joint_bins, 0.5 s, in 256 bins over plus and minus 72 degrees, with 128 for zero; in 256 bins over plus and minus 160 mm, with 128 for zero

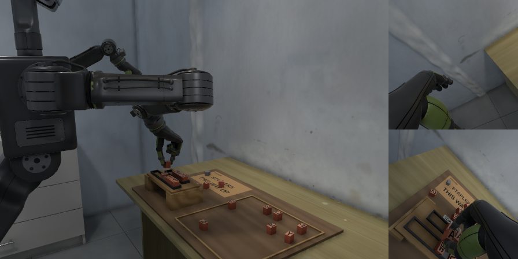R joints 89 24 -105 119 49 -78 94, 412 -18 133, -9 -2 -100, 98 15 -9, 9, tips 15 30 124, 15 62 125, 7 46 63, -10 42 56, -22 42 51. L joints 84 79 -56 106 77 -85 30, 461 420 353, -1 0 -100, -100 -9 1, 96, tips 15 12 123, 21 -106 124, 4 -106 125, -13 -107 122, -28 -104 102. Torso joints 407. Base. Camera -34 -952 462, 50 84 -20, 86 -52 -1

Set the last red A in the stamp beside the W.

123 121 128 127 127 118 142 0 128 128 128 128 128 128 128 128 128 128 128 128 128 128 128 127 129 128 129 128 129 128 255 128 128 128 128 128 128 128 128 128 128 128 128 128 128 128 131 128 128 128
